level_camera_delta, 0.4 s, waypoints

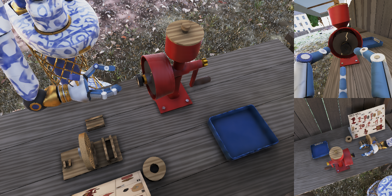R -115 547 417, 94 6 32, 20 68 -71, 68, tips 0 -45 147, 35 20 147, -35 20 147. Base. Camera 734, 0 84 54, 100 1 0

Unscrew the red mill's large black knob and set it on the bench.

R511521495506499496494t500507500i498500500m502500500
